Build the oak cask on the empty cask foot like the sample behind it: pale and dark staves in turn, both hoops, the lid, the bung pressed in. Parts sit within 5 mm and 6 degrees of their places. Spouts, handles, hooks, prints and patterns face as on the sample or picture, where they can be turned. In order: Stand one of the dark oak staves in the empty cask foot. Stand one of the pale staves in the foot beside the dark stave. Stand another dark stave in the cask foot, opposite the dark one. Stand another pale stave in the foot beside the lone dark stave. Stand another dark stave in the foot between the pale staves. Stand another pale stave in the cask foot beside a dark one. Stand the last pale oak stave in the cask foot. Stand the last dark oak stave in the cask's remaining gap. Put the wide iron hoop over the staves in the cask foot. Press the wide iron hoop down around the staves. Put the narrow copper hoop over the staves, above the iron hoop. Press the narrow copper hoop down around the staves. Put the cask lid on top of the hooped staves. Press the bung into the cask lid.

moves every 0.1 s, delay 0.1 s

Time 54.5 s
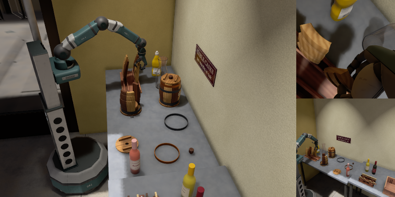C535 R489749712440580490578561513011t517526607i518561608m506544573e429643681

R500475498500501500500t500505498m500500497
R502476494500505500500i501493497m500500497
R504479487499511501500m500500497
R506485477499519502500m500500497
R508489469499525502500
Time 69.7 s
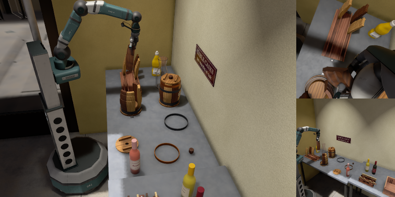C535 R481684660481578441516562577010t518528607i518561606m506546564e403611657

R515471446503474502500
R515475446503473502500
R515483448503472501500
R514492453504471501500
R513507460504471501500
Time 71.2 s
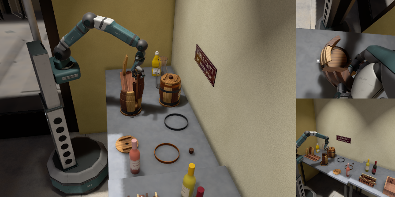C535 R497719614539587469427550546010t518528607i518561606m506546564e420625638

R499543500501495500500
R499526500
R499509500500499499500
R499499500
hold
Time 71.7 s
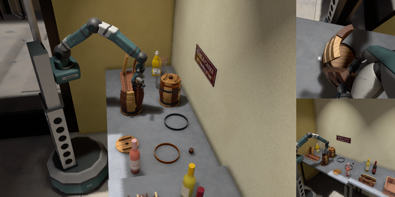C535 R497737614541587473424550541010t517528607i518561606m506546563e425631637

hold
hold
R492501504499501498500
R485502507499502496500
R482503509498502494500
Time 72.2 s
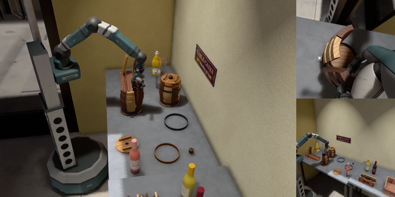C535 R496737614543586472425551541010t517528607i518561606m506546563e424630637

R483504509498503494500
R489508506
R495511502
R499513500
R500512499
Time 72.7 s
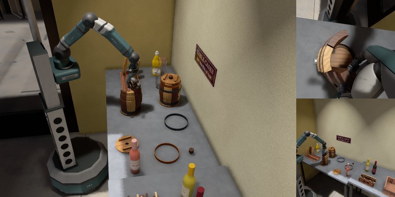C535 R490740617548582469430557543010t517528607i518561606m506546563e420625639

R501509499500501499500
R503506497500502499500
R504506494499504498500
R504508492499506496500
R503508493499506496500i500497501
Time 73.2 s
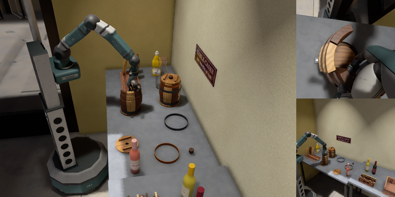C535 R491745616548581467432558545010t517528607i518561606m506546563e422627638

R502507495499504496500
R502504497
hold
R501500500500501499500
hold
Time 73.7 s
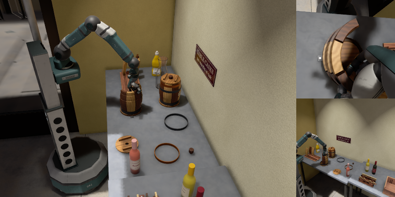C535 R492748613549579463438562548011t516528608i518561606m506545563e423628637

hold
Ri500498501
Rt500501499i500499500
Rt500499500i500501500
Rt500496500i500503500
R500499499500500500500t499495500i499505501
Rt499491499i498512501m500499505
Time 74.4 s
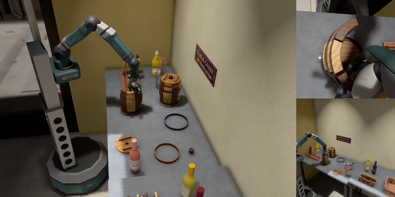C535 R492748613549578463438562549013t516526608i518562605m506545563e423628637

Rt500494499i498510502m500498507
Rt501497498m500498508
Rm500500506
Rm500500504
Rt500501500
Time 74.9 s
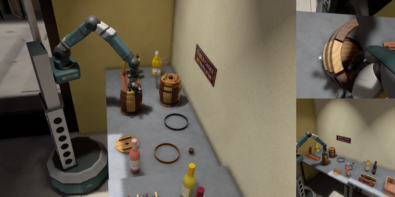C535 R492748613549579463438562549025t516518606i516574608m506543571e423628637

Rm500500502
R500499501
R499493501
R498485501
R498478501
R499473501t499495503i499506503
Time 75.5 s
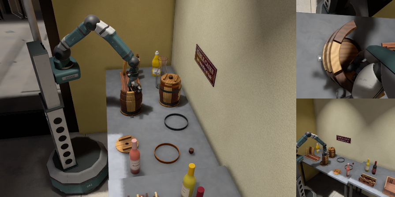C535 R491745614549579463438562549024t516519606i516574608m506543574e421627637

R500471501t499492506i499508506
R500471502
R498476512500505500500
R496484525500512500500
R494491541501519500500
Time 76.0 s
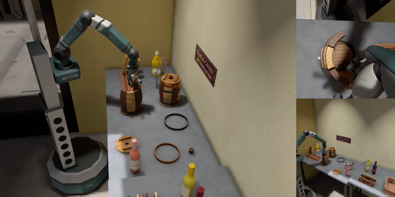C535 R491730616549578462440562550036t515512612i515582613m506543574e415620640

R492494553501525500500
R491498560501528501500
R490501563501529501500
R491504564501530501500
R491506563501530500500
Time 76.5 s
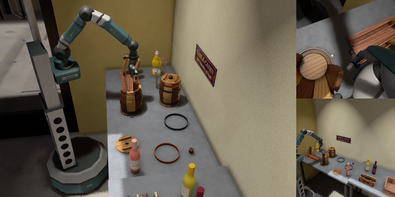C535 R486728642527579446467561572036t515511612i515582614m506543574e413617652

R491507563501530500500
R491507563501529500500
R491505562501529501500
R491504562500530501500
R491502562500530500500
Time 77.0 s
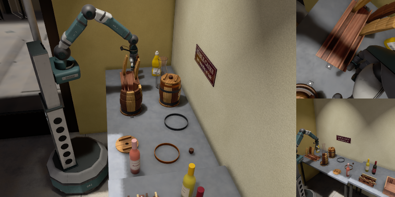C535 R479731675496580440508560580036t515511612i515582614m506543574e414619665

R491500562500530500500
R491499561500530500500
R491498561500530500500
R491497561500530500500
R491497560500530500500
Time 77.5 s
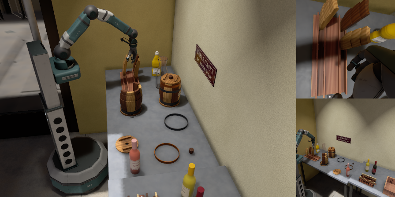C535 R473731707464580452547560564036t515511612i515582614m506543574e414624678

R490498560500530500500
R490498559500530500500
R490498556500529499500
R490499551500526499500
R492499540500521500500
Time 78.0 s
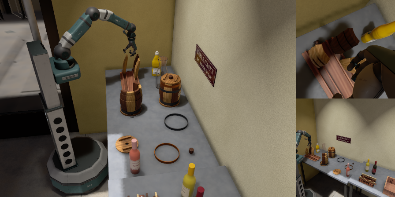C535 R467729739444580476573560531036t515511612i515582614m506543574e413630691

R495499529500515500500
R497499516500508500500
hold
hold
hold
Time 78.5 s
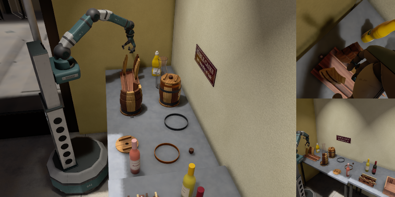C535 R464729753440580489578561513036t515511612i515582614m506543574e412634697

R500510500
R500521500500501500500
R500529500
R500531500
R498530499
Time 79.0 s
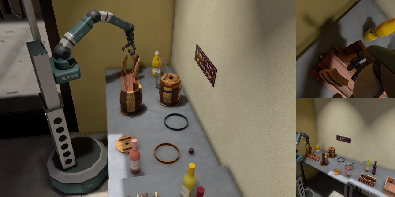C535 R464736753440580490579561513036t515511612i515582614m506543574e414637699

R497526499t501506495i501494494
R496523499t502512494i502489494
R496519499i501489495
R495511499t501509498i501490499
R495504499t501509499i501488500
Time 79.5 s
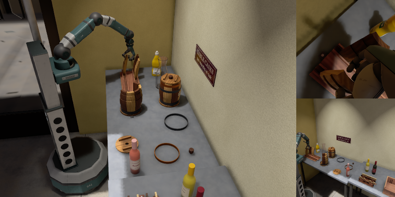C535 R462749753440579490578561513022t517521607i517572608m506543574e416642701

R494500499t500504500i501492500
R493500499t499496499i500501499m500500499
R493501499t500497499i500503499m500500497
R494501499t500498499i500503499m500500497
R496500499t501506499i501495499m500500497
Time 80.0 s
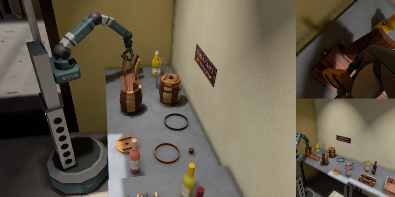C535 R459750752440580490579561513017t516522606i518565607m506544573e415641701

Rm500500497
R499500500t500501500i500496501m500500503
Ri499502501
Rt500502500i500501500m500499502
Rt500505499i500498498m500500497
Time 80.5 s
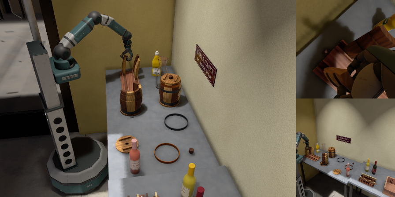C535 R458750752440580490579560513014t517524606i518562607m506544573e414640701

Rt501506499i501496498
Rt500503499i500498500
R500499500t500501499m500500497
R500494500m500500497
R500486500m500500497
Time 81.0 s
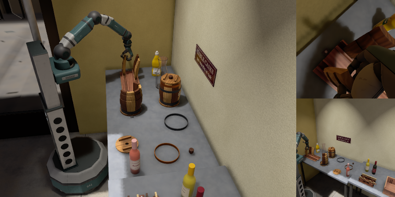C535 R458750752440580490579561513011t517527606i518561607m506545570e414640701

R500478500t500504499i500496499m500500497
R500475497501500499500t500505499
R500478491t500506498i501495498m500500497
R500485481501501499500i501494497
R500493466501502499500m500500498
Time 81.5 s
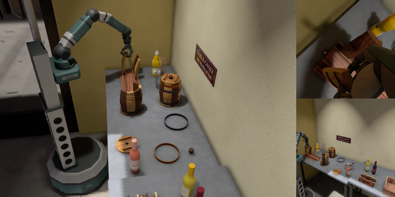C535 R458740751441580491579559513010t518528607i518561607m506545566e411633698

R501498451501502498500m500500498
R500500440501502498500
R500500435501502498500
R500499434501502498500
R500499433500501498500
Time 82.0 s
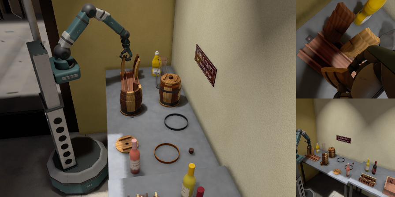C535 R458739726444583495582556512009t518529608i518560607m506546564e409622684

R499498433500501498500
R499498433500501498500
R499498434499502498500
R498498433499501498500
R497498433499501498500
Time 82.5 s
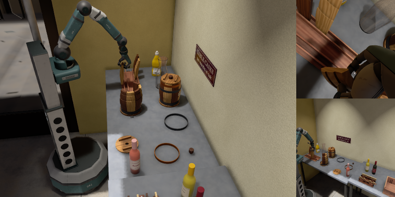C535 R458738691447585497584553509009t518529608i518560607m506546564e405613667

R497497433498501498500
R496497433
R496498433498500499500
R497498432498500498500
R500498434498500498500
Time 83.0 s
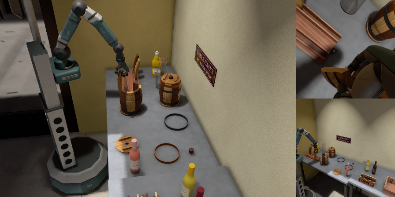C535 R456737657450587496586550506009t518529608i518560607m506546564e401609653

R504497439498500499500
R508498447498500499500
R510498458498500499500
R508499471
R505499485
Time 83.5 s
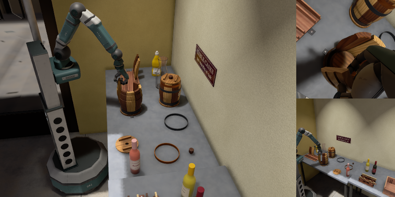C535 R459736629452587493587548504009t518529608i518560607m506546564e402610642

hold
hold
hold
R503501497499495500500
R505503495498490500500
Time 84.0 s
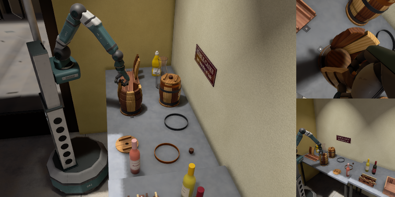C535 R460736625452587492588548504009t518529608i518560607m506546564e402611640

R507503494498487500500
R507504495498487500500
R505507497499492500500
R502512499
R501513500
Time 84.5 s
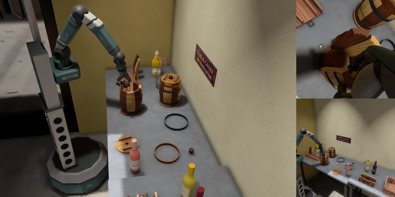C535 R463739622455587481585549518009t518529608i518560607m506546564e406613639

R499512500
R499508500
R498507500500501500500t499505496i501496499m500499499
R497507499501502501500
R497508498501502502500
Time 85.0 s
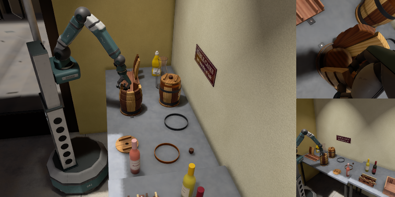C535 R463744622454587481585549518009t518529608i518560607m506546564e409616638

R499508498501502502500
R499507498501502502500
R499504499
hold
hold
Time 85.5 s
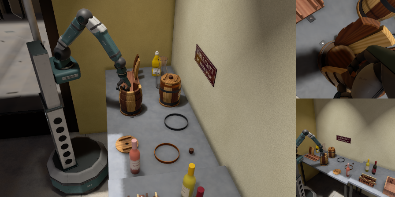C535 R462748621451586484585551516009t518529608i519560606m506545563e412618637

Rt499502498i500498500
Rt501500500i500499500
Rt500498500i500502500
Rt500496500i500505500
Rt499490498i499512500m500500502
Rt498490499i498512501m500497505
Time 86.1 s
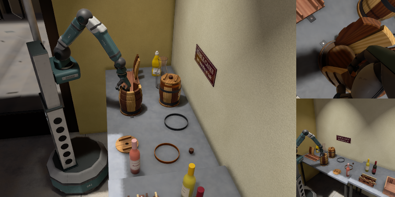C535 R462748621451586484584551516014t518525608i518564606m506545563e412618637

Rt499494500m500498508
Rt500499499m500499508
R501500500m500501506
R503499500t500501499
R504496500m500500502
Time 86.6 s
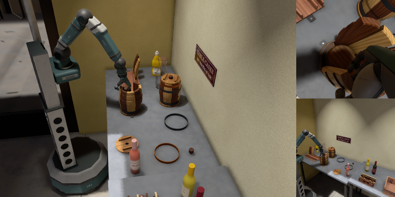C535 R462748621451586484584551516025t517518607i517574607m506543573e412618637

R503489501
R502482501500499500500t500501500
R501476500
R500472500
R500470500
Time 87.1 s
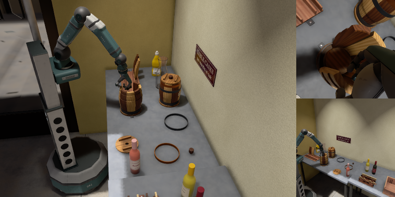C535 R463740621451586483584551517024t517519607i517574607m506543574e408615638

R502472505t499493505i499508506
R505479515501501501500
R509487529502501502500t499494504
R513493544502501502500t499497502
R516496555502501502500
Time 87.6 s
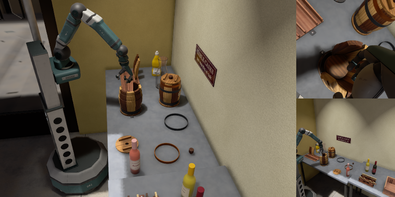C535 R466728630450585485584552517035t516513612i516582613m506543574e403611642

R517500561502501502500
R517503563502501502500
R517505564501501502500
R516505565501501502500
R516505565
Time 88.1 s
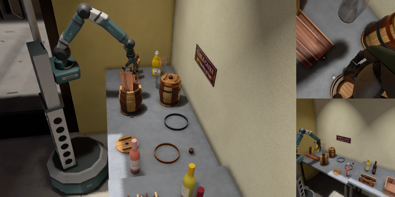C535 R474729662446584488582555517036t515511612i516582613m506543574e409614654

R516503564501501501500
R516500564500502501500
R516499565500502502500
R516498564
R516499564500501501500
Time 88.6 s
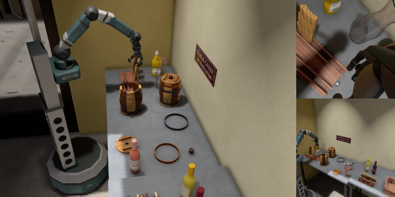C535 R482729696443582489580558516036t515511612i516582613m506543574e417622668

R515499564500501501500
R515499561500501501500
R514500556500501501500
R511500546500501501500
R508500535
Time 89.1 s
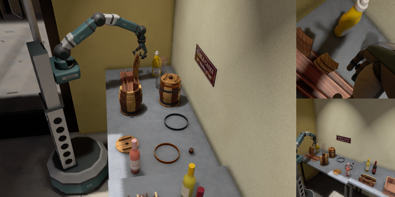C535 R489729727441580490579560514036t515511612i516582613m506543574e424637684

R505500522500501500500
R503500509
hold
R500500499
hold
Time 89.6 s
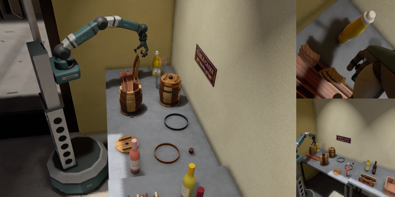C535 R491729735441580490579560513036t515511612i516582613m506543574e426646690

R500505500
R500515500
R500525500
R500531500
R499531499
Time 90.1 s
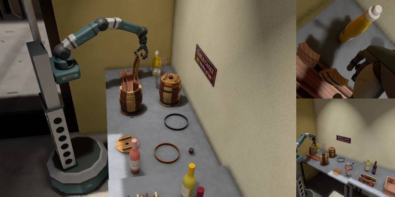C535 R491736735441580490579560513036t515511612i516582613m506543574e427648690

R497528499
R497524499t502512494i501489494
R496521500
R496515500i501490496
R495507499t501507498i501490499
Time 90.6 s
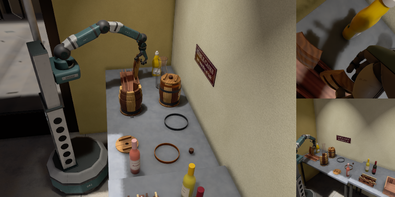C535 R490749735441580490579560513021t516522607i517572608m506543574e429653692

R494502499t501507499i501488500
R493500499t500498500i500500499
R493500499t499497499i500502498m500500498
R494501499t500498499m500500497
R495500499t500504499i500496499m500500497
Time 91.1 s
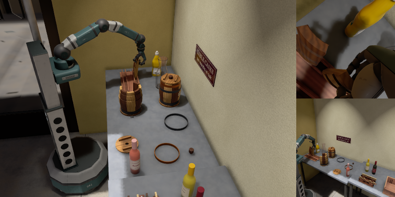C535 R487750734441580490579560513018t517522606i517566606m506543573e428651692

Ri501495500m500500497
R498499500t500505499m500500497
R499500500t501505499i501496499m500500497
Rt500506499i500496499m500500497
Rt501505499m500500497
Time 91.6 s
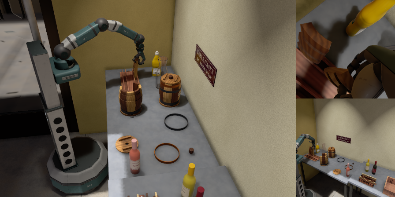C535 R485750734441580490579560513011t517526606i519561606m506544569e427649692

R500501500500501500500t500502499i500499501m500500497
R500502500i500499500
Rm500499499
R500502500m500499500
R500500500m500499501
R500499500
R500498500t500502499
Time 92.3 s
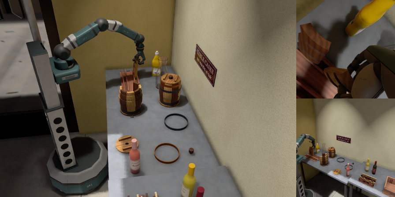C535 R485750734441580491579560513011t517527606i518561606m506544566e427649691

Rt500503498i500498499
Rt500505498i500496499m500500499
Rt500506498i501495499m500500498
Rm500500497
Rt500505497i501494498m500500497
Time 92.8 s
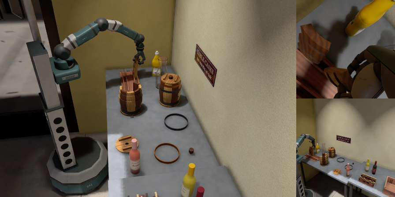C535 R485749734441580491579560513010t517528607i518561607m506545566e427648691

R500497500
R500492500m500500498
R500485500
R500479499
R500476497500501500500
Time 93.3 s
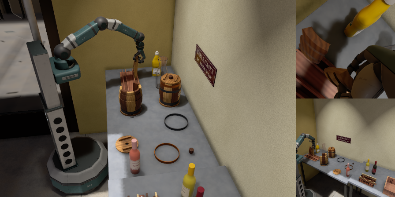C535 R485745734441580491579560513010t517529608i518561608m506546563e426647691

R499479494500504500500
R497485484500510500500
R494493469500517500500
R491498454501523499500
R489500444501526499500
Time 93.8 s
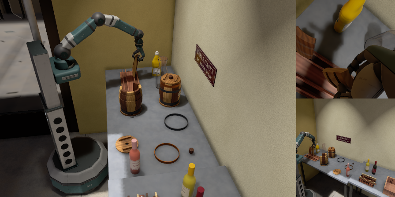C535 R484738725441580502580559498010t518528608i518561607m506546563e423637686

R486499440501528499500
R482497439501528500500
R477495442501527500500
R473492446501527500500
R471490448501527500500
